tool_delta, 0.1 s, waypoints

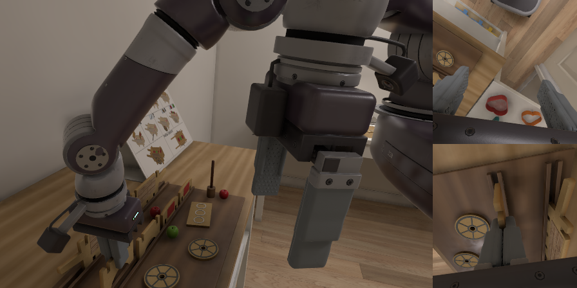R -144 359 411, 5 98 20, -97 0 23, 6. L 73 147 239, -5 100 3, 17 4 -99, 94. Base. Camera 432, 2 33 94, 100 -7 0

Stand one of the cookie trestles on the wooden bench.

R432530452498499489499 L500499501500500501500
